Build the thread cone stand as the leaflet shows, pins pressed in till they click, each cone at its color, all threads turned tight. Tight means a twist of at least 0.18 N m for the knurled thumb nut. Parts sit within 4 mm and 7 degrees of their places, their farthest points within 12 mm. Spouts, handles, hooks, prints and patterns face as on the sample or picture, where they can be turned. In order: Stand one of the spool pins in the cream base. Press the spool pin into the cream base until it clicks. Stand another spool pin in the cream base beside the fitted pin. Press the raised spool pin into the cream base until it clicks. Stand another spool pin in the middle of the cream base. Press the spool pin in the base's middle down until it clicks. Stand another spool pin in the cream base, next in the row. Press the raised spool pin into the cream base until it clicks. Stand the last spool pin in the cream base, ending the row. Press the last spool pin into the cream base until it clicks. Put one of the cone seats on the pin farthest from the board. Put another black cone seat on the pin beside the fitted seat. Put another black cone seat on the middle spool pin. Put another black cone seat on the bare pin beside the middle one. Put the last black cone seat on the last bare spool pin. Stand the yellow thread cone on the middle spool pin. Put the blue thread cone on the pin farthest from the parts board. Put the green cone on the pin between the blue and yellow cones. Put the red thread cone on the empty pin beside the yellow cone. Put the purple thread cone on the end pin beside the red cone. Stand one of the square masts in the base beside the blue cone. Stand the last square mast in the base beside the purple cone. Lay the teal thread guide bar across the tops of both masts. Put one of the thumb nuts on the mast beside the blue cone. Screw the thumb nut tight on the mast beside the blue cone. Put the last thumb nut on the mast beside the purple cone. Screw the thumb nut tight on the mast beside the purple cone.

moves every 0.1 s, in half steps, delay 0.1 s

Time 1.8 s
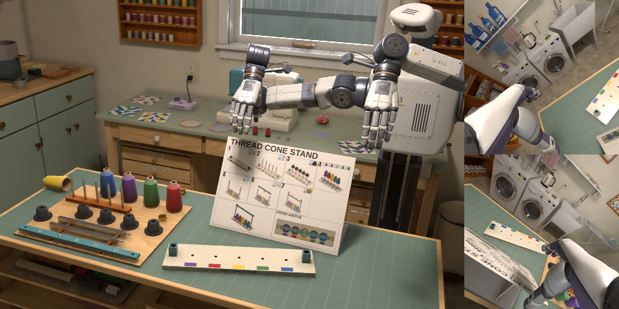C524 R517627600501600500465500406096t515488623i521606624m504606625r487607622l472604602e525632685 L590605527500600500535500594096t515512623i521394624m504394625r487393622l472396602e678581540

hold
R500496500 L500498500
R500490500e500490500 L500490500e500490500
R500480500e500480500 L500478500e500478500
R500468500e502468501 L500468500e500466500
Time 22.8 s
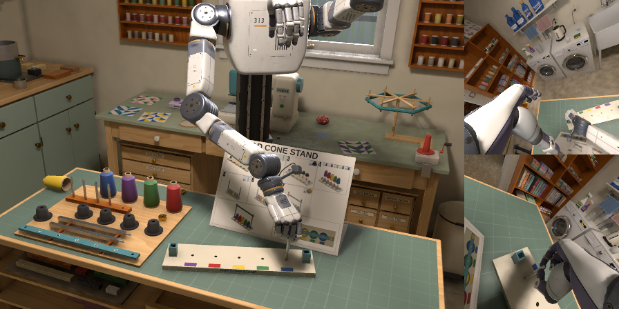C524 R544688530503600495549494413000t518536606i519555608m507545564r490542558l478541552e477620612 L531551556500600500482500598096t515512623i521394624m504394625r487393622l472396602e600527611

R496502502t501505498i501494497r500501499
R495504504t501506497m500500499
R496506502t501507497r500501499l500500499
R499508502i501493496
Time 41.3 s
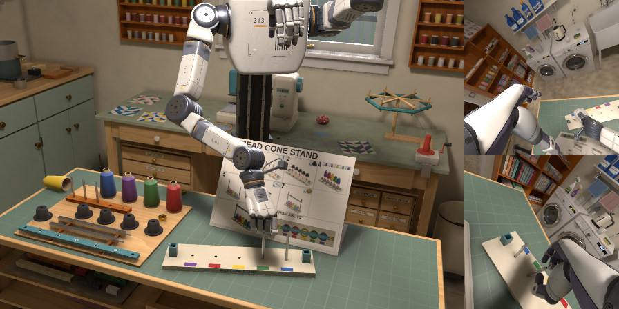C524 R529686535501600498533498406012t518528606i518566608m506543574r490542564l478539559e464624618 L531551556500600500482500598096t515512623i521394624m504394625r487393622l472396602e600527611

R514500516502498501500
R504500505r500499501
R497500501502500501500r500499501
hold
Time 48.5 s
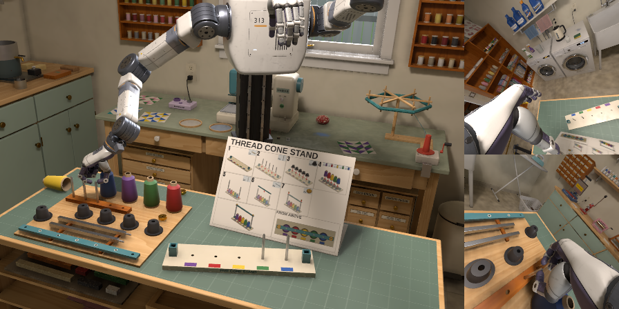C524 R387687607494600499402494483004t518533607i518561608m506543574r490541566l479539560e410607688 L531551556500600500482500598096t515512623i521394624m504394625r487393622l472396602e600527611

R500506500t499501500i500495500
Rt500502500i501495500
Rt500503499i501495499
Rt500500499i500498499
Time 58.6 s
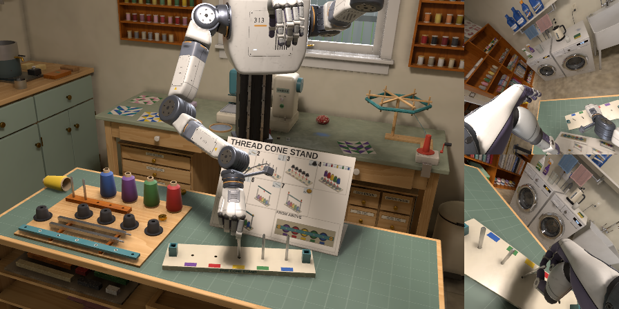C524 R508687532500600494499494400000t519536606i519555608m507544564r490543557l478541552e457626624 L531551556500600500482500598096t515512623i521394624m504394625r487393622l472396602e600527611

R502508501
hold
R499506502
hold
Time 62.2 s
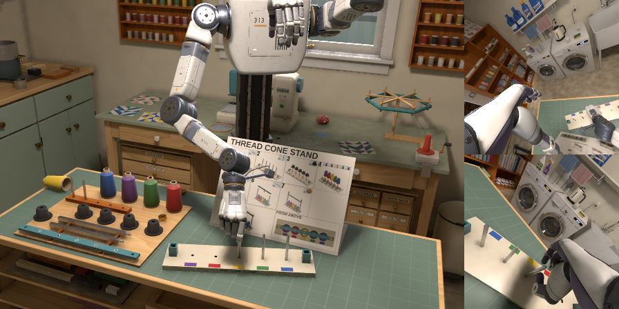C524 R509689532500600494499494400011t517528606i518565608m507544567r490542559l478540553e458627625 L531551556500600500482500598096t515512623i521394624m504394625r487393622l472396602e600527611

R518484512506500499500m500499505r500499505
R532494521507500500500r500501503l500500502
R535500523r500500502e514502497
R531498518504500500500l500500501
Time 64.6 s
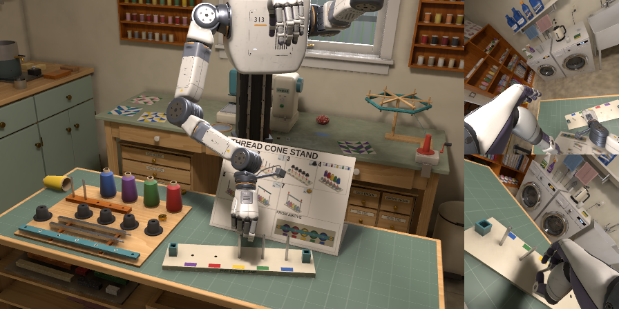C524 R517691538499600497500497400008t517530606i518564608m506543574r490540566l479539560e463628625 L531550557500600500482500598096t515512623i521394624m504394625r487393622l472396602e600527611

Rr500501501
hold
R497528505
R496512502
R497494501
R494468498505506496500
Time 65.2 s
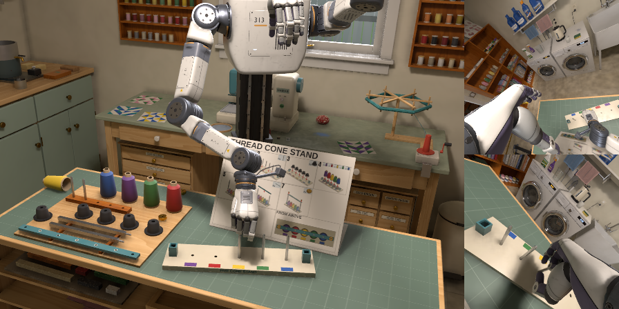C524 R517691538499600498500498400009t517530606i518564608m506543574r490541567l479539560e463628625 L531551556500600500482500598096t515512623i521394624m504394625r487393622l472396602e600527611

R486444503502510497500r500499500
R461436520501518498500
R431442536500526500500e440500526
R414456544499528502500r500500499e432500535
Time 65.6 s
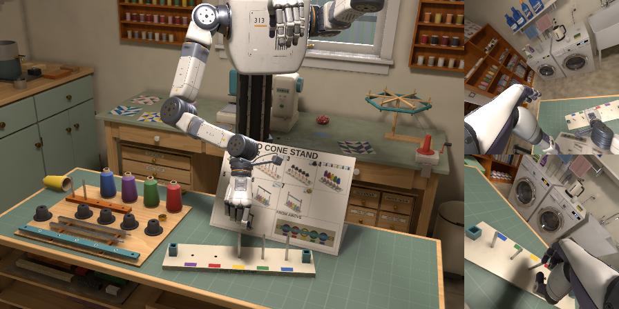C524 R511680541500600500489500401009t517530606i518564608m506543574r490540567l479539560e458628626 L531551556500600500482500598096t515512623i521394624m504394625r487393622l472396602e600527611

R406466546499528502500e431498544
R405476548500526500500
R404480549502526501500
R402482551501526503500
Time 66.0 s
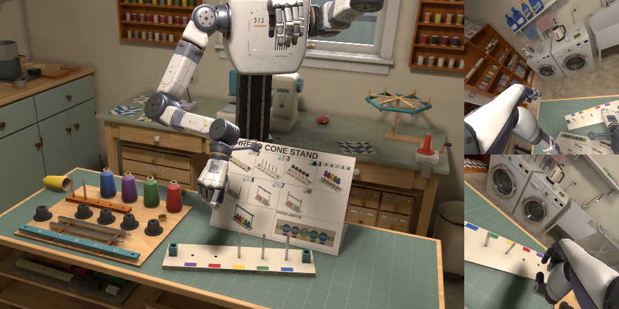C524 R491673551499600499470498405009t517530606i518564608m506543574r490540566l479539560e443628635 L531551556500600500482500598096t515512623i521394624m504394625r487393622l472396602e600527611

R402484551499524502500
R402488551500524500500
R402490548500524500500e437470550
R402492548501524503500e437464550
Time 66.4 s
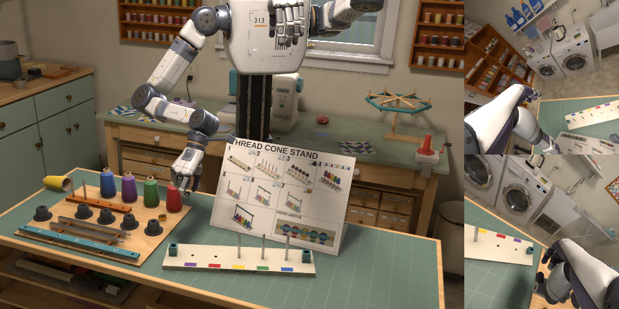C524 R470669562499600498452498412009t517530606i518564608m506543574r490540566l479539560e430624648 L531551556500600500482500598096t515512623i521394624m504394625r487393622l472396602e600527611

R401494550501524503500
R402496551500524500500
R404496549500524500500
R402498551499524502500
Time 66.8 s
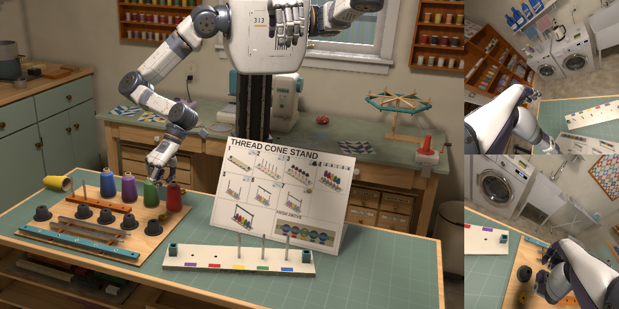C524 R448668573498600498437497422009t517530606i518564608m506543574r490540566l479539560e417616660 L531551556500600500482500598096t515512623i521394624m504394625r487393622l472396602e600527611

R404500549499524502500e456448550
R401502550501526503500
R401502550502526501500
R402504551500524500500
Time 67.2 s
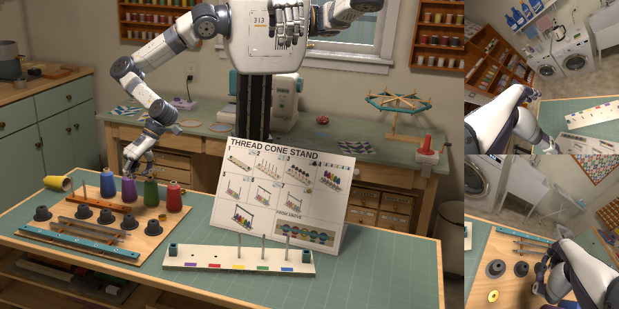C524 R427668584497600498424496435009t517530606i518564608m506543574r490540566l479539560e407605671 L531551556500600500482500598096t515512623i521394624m504394625r487393622l472396602e600527611

R404506549499524502500
R401508550501524503500e491472551
R401512550499526502500e496476547
R404516549499526502500e502486544
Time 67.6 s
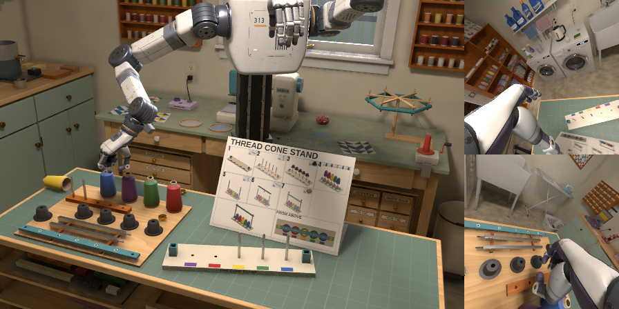C524 R406669596496600498413496450009t517530606i518564608m506543574r490540566l479539560e403597683 L531551556500600500482500598096t515512623i521394624m504394625r487393622l472396602e600527611

R404518549499526502500e505494539
R406524549499528502500e508500532
R413530546499528502500
R428534537501524503500
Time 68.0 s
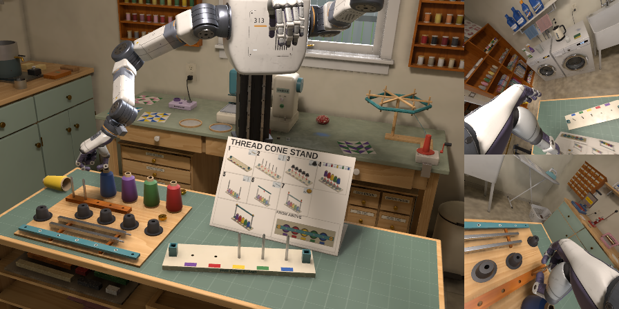C524 R386673606495600498405495469009t517530606i518564608m506543574r490540566l479539560e404595692 L531551556500600500482500598096t515512623i521394624m504394625r487393622l472396602e600527611

R447538527501520503500
R470534514499514502500
R486528507500510500500
R494514501
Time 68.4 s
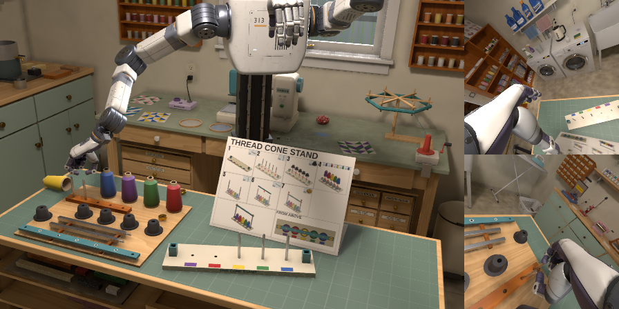C524 R376681612494600499402494482009t517530606i518564608m506543574r490540566l479539560e407599693 L531551556500600500482500598096t515512623i521394624m504394625r487393622l472396602e600527611

R500504500
hold
hold
hold
R500514500
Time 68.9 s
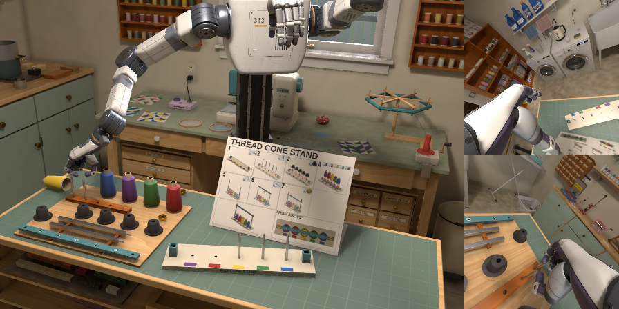C524 R375682612494600499402494483009t517530606i518564608m506543574r490540566l479539560e408601692 L531551556500600500482500598096t515512623i521394624m504394625r487393622l472396602e600527611

R501528498t500505500i500495500e504512491
R503534499e505514489
R501530498i500495500e507514490
R499518502i501495500
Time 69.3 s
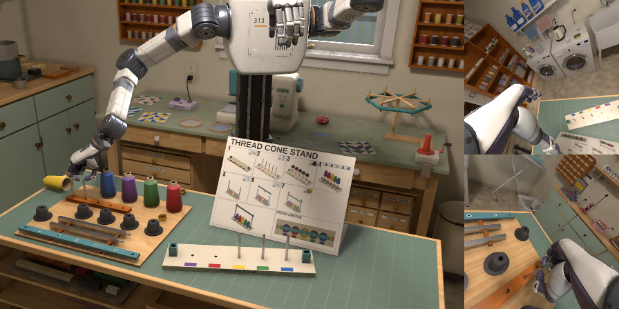C524 R376687611494600499402494483003t517534607i518561608m506543574r490540566l479539560e408603691 L531551556500600500482500598096t515512623i521394624m504394625r487393622l472396602e600527611

R500506500t500501500i501495500
Rt500502500i501495500
Rt500501500
Rt500500498i500498498l500500499
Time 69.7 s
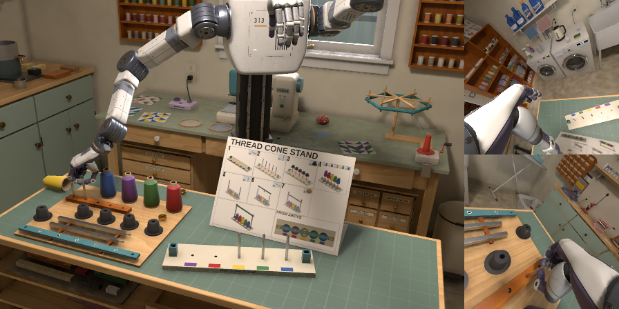C524 R375689612494600499402494483000t517535607i519556609m506543574r490540566l479539560e409604690 L531551556500600500482500598096t515512623i521394624m504394625r487393622l472396602e600527611

Rt500502497i500497497m500500497r500500497l501500497
hold
Rt501504499i501497499m500500497r500500497l501500497
Rm500500497r500500497
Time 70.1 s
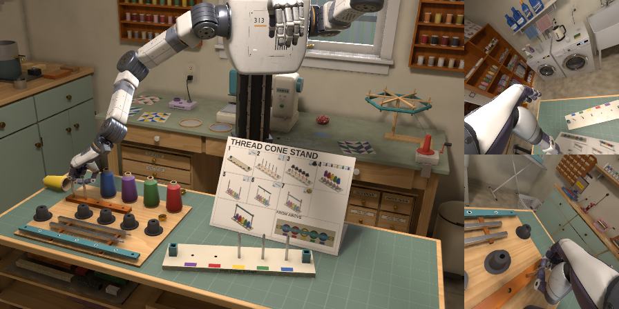C524 R375689612494600499402494483000t517535605i519554607m506544572r490540564l479539557e409604690 L531551556500600500482500598096t515512623i521394624m504394625r487393622l472396602e600527611

Rm500500497r500500497l500500498
R500496500i500496498m500500497r500500497l500500498
R500482500m500500497l500501498
R501464498
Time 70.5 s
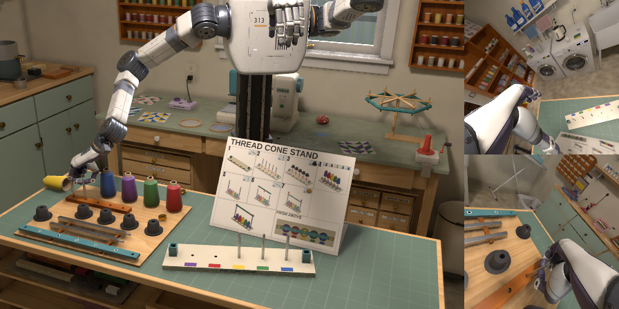C524 R376689612494600499402494483000t518536606i519554608m506544568r490540560l479539555e409604690 L531551556500600500482500598096t515512623i521394624m504394625r487393622l472396602e600527611

R510456492500496500500m500501498r500501499l500501499
R523458486500490500500
R548464469500482500500e487482494
R571470453500478500500m500500499r499501499l500501499e487490480
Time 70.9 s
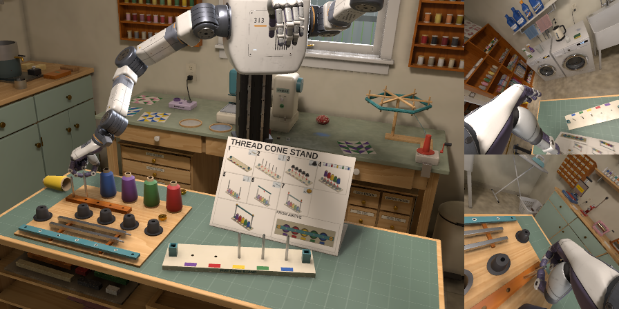C524 R378681610494600499402494479000t518536606i519554608m506544565r490541559l479541553e407600692 L531551556500600500482500598096t515512623i521394624m504394625r487393622l472396602e600527611

R584480445500476500500e493502467
R589486441500476500500
R590490439500478500500
R591492440500478500500
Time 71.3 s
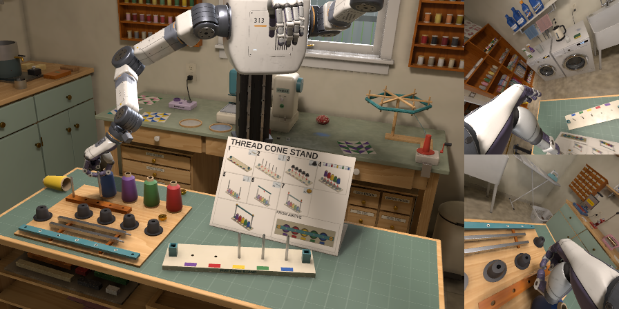C524 R395676599494600498407494463000t518536606i519554608m506544564r490541558l478541552e406600686 L531551556500600500482500598096t515512623i521394624m504394625r487393622l472396602e600526611

R591492440500478500500
R591496440500478500500e514530445
R591498440499480497500
R590498439499480497500
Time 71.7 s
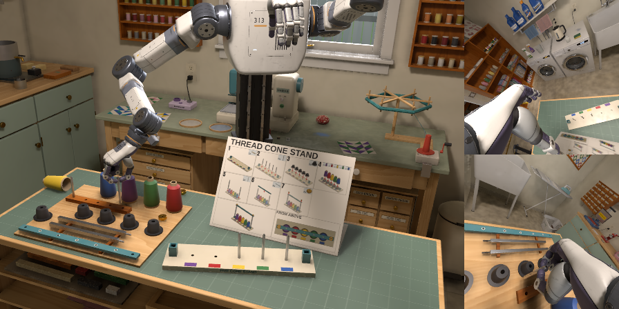C524 R414675585494600497415493448000t518536606i519554608m506544564r490541558l478541552e408607675 L531551556500600500482500598096t515512623i521394624m504394625r487393622l472396602e600527611

R589500441500480500500
R590500442500480500500
R593502441498480499500
R591502440500480500500
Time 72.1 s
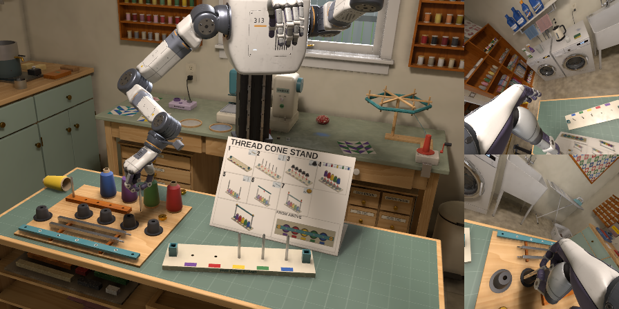C524 R434675572495600496423494436000t518536606i519554608m506544564r490541558l478541552e416616663 L531551556500600500482500598096t515512623i521394624m504394625r487393622l472396602e600527611

R591504440500478500500
R590506439498478499500e550524442
R589508441498480499500e551520443
R589508441500480500500
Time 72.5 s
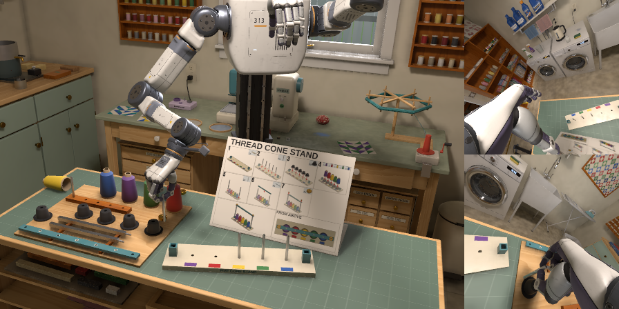C524 R454676559496600496434494425000t518536606i519554608m506544564r490541558l478541552e427623651 L531551556500600500482500598096t515512623i521394624m504394625r487393622l472396602e600527611

R590510442501478498500
R590510442498478499500
R587514442498478499500
R586518444500478500500
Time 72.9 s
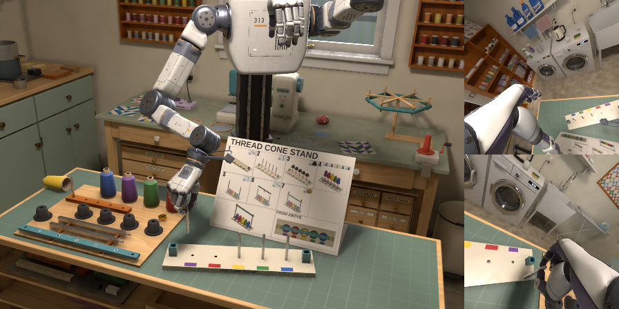C524 R473678546497600495447494415000t518536606i519554608m506544564r490541558l478541552e440627638 L531551556500600500482500598096t515512623i521394624m504394625r487393622l472396602e600527611

R574520452500480500500
R557522463498482499500
R537522476498486499500
R520522487500488500500
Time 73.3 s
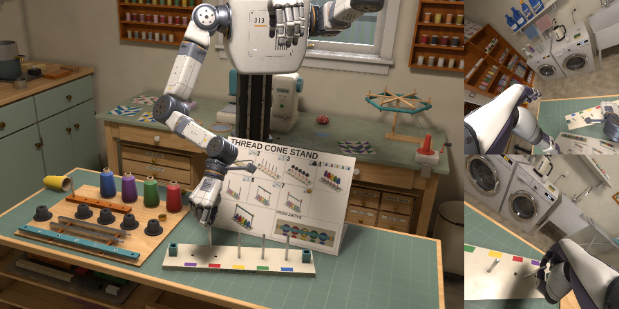C524 R489682535497600495460494408000t518536606i519554608m506544564r490541558l478541552e452628629 L531551556500600500482500598096t515512623i521394624m504394625r487393622l472396602e600527611

R509512494
hold
R500500500498500499500
hold
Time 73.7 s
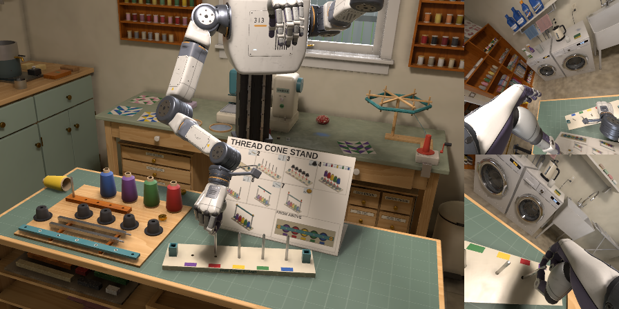C524 R492685533498600495465494406000t518536606i519554608m506544564r490541558l478541552e454628628 L531551556500600500482500598096t515512623i521394624m504394625r487393622l472396602e600527611

hold
hold
hold
R500504500
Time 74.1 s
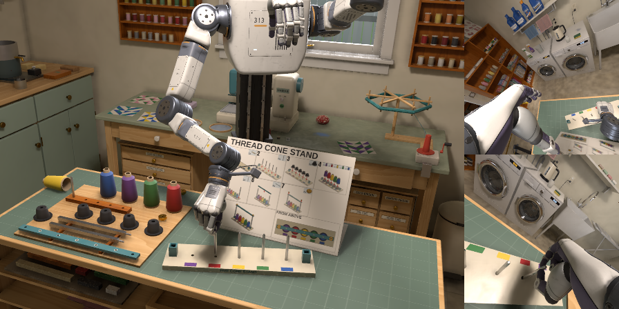C524 R492685533498600494465494406000t518536606i519554608m506544564r490541558l478541552e454628628 L531551556500600500482500598096t515512623i521394624m504394625r487393622l472396602e600527611

R501506498
R501508498
R501506498
R500506500
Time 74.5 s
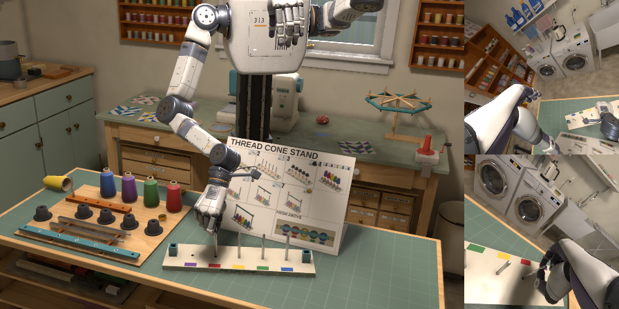C524 R492686533498600494465494406000t518536606i519554608m506544564r490541558l478541552e455628628 L531551556500600500482500598096t515512623i521394624m504394625r487393622l472396602e600527611

R500506500
R500508500
R500508500
R500506500
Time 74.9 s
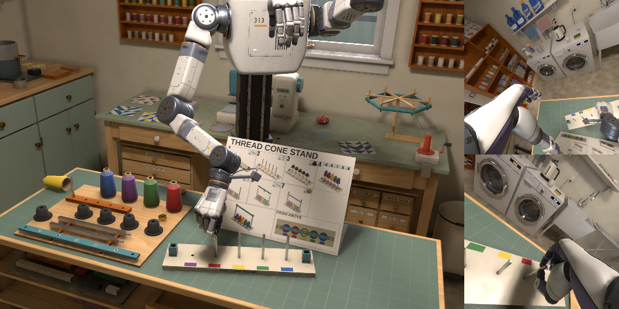C524 R492688533498600494465494406000t518536606i519554608m506544564r490541558l478541552e455628628 L531551556500600500482500598096t515512623i521394624m504394625r487393622l472396602e600527611

Re495496497
hold
hold
hold
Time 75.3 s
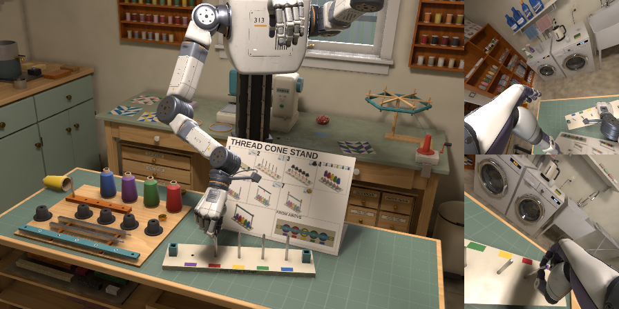C524 R492688533498600494465494406000t518536606i519554608m506544564r490541558l478541552e455628627 L531551556500600500482500598096t515512623i521394624m504394625r487393622l472396602e600527611

R502502501t500504498i501495498r500501499
R501502503t500506497i501493497
R501506503t500507497m500500499r500501499l500500499
R499508502r500501499
R501508503
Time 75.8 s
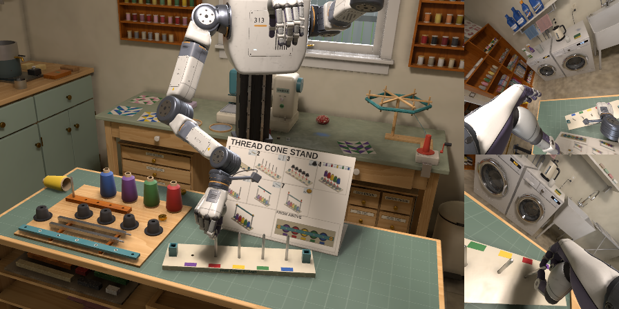C524 R492688533498600494465493406000t517536606i519554608m506544564r490542557l478542552e455628627 L531551556500600500482500598096t515512623i521394624m504394625r487393622l472396602e600527611

R499508502t501505498i501495497
R500504500t500502499i500498499
R501500498t500499500i500501500
R501498498t500496501i500503500
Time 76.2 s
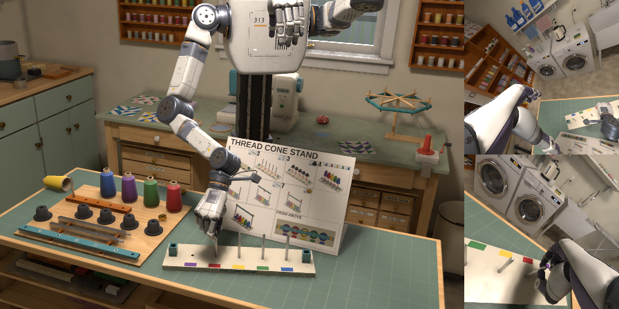C524 R492689533498600494465493406000t517536606i519554608m506544563r490543556l478542551e455628628 L531551556500600500482500598096t515512623i521394624m504394625r487393622l472396602e600527611

Rt500495501i499505500
Rt500491500i499511500m500499505r500499502l501499504
R500498500t500496500i499509500m500499507r500497504l500499503
R502488501503500499500m500499507r500499505l501498506
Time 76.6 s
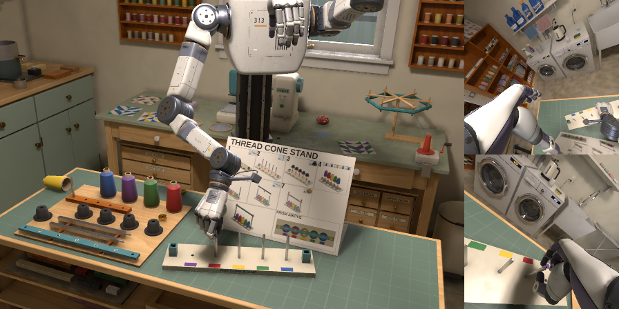C524 R492689533498600494465494406008t517529607i518561608m506544565r490543557l478541552e455628627 L531551556500600500482500598096t515512623i521394624m504394625r487393622l472396602e600527611

R506480502504500498500i500501500m500500505r500499503
R521484504506500499500m500500504r500500502l501499504
R538492508507500497500r500500502
R541498510507500497500r500500502
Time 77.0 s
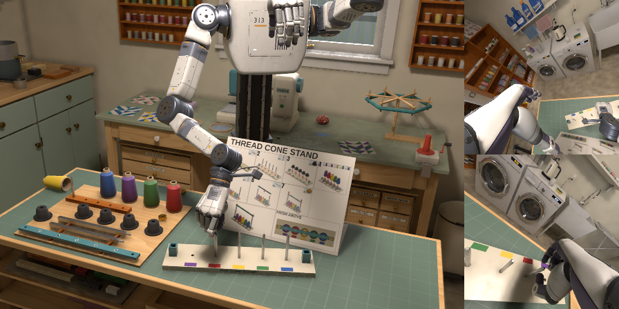C524 R494686534499600497465496406012t517528607i518566608m506543573r490541562l479539558e456627627 L531551556500600500482500598096t515512623i521394624m504394625r487393622l472396602e600527611

R533500507r500500502l500500501
R518500505r500500502
hold
hold
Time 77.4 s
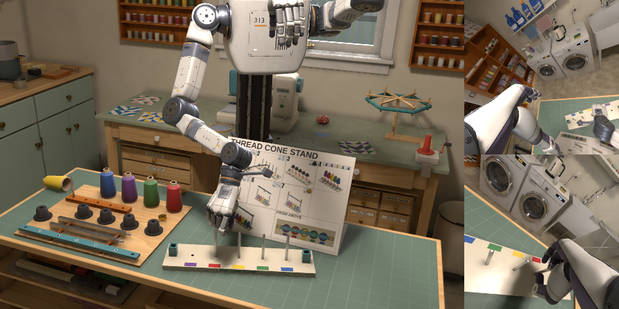C524 R501686535500600500465500406011t517528607i518566608m506543574r490541565l479539560e460628626 L531551556500600500482500598096t515512623i521394624m504394625r487393622l472396602e600527611

hold
hold
hold
R500506500t500502499i500498499
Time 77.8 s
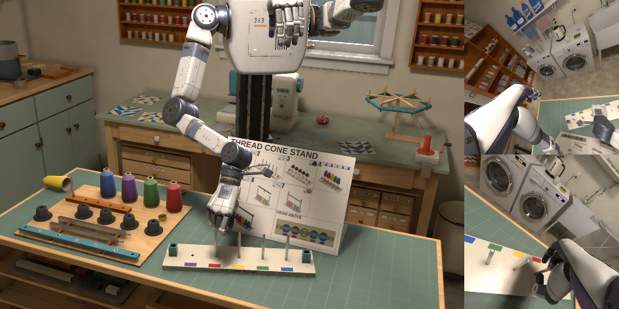C524 R501686536500600500465500406011t517528607i518566608m506543574r490541565l479539560e460628626 L531551556500600500482500598096t515512623i521394624m504394625r487393622l472396602e600527611

R499512502t500504498i500496498m500500498r500500499l500500498
R501516503t500502500i500499500m500501500r500500501l501500500
R499516502t501503499i501497499m500500499r500500499l501500499
R499514502t501498501i500501501m500500501r500500501l500500501
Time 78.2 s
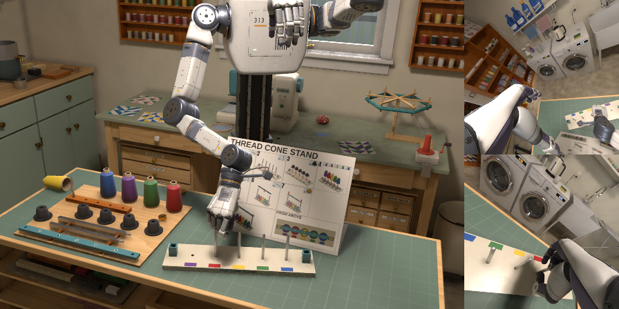C524 R501688536500600500465500406008t517531606i518564607m506543573r490541565l479539559e460628626 L531551556500600500482500598096t515512623i521394624m504394625r487393622l472396602e600527611

R499512502t500499501m500500501
R501516503
R501520503503500499500
R500524504
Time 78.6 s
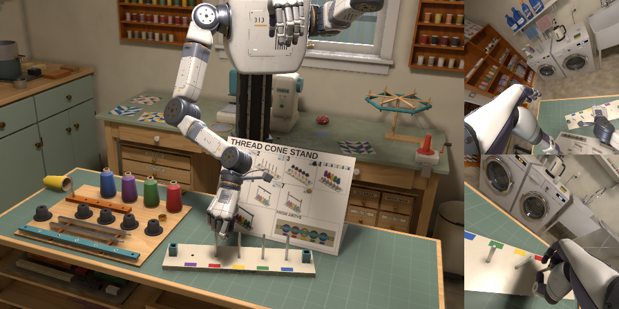C524 R501690536500600499465499406009t518530607i518564608m506543574r490541565l478539560e461629626 L531550556500600500482500598096t515512623i521394624m504394625r487393622l472396602e600526611

R499524502r500499501
R500526504
R498530506
R498532506
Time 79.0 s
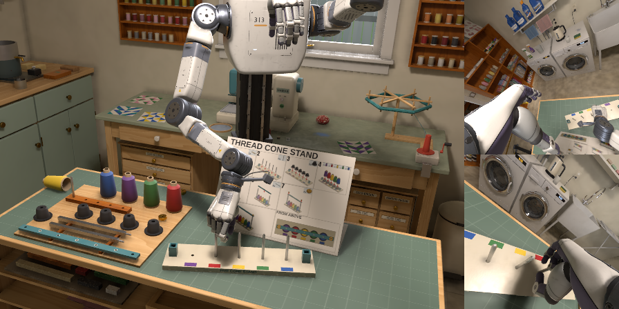C524 R501691536499600498465498406009t517530607i518564608m506543574r490540565l478539560e462629626 L531550557500600500482500598096t515512623i521394624m504394625r487393622l472396602e600527611

Rr500500502
hold
Rr500501502
hold
hold
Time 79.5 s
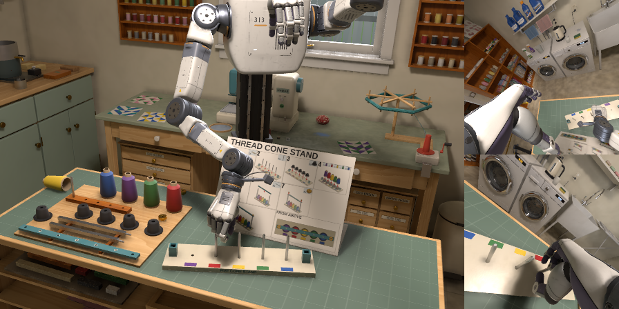C524 R501691536498600498465497406009t517530607i518564608m506543574r490540566l478539560e462629626 L531550557500600500482500598096t515512623i521394624m504394625r487393622l472396602e600527611

R500512504r499501502
R499494502
R494470498503504495500e481494497
R486448503499508497500
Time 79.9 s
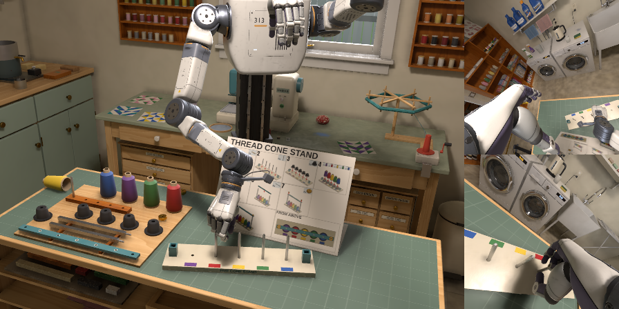C524 R501690536499600500465500406009t517530607i518564608m506543574r490541567l478539560e461629626 L531551556500600500482500598096t515512623i521394624m504394625r487393622l472396602e600527611

R463440521500512500500r500499499
R436448540500518500500
R416458548500522500500
R410472551500520500500
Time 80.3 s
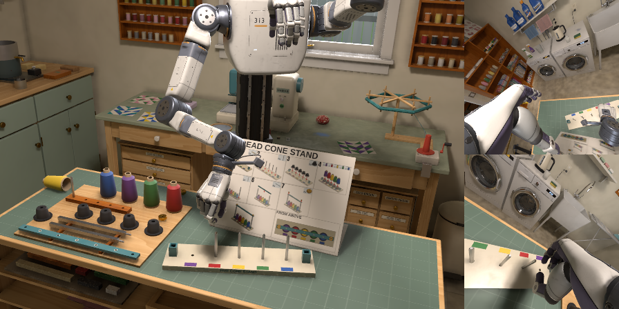C524 R491678542499600499455499411009t517530607i518564608m506543574r490540567l478539560e453628629 L531550556500600500482500598096t515512623i521394624m504394625r487393622l472396602e600527611

R405480551500520500500
R407486552500520500500e431486548
R407488554499520502500
R407488554501518503500
